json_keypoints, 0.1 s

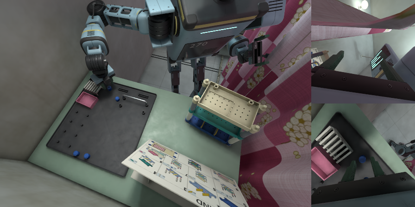R 148 -577 54, -13 -6 -99, -48 88 1, 42. L 252 223 224, 55 -24 80, -81 9 58, 110. Base. Camera 682 -383 741, -45 6 -89, 20 98 -3
{"right": {"points": [164.1, -569.4, 173.2, 163.3, -604.0, 54.2, 133.2, -549.4, 54.8]}, "left": {"points": [186.7, 251.4, 127.4, 199.8, 228.6, 261.3, 305.1, 217.3, 186.0]}, "base": [0.0, 0.0, 0.000]}

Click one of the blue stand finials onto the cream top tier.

{"right": {"points": [164.4, -570.6, 168.2, 163.9, -605.3, 49.2, 133.3, -550.9, 49.8]}}
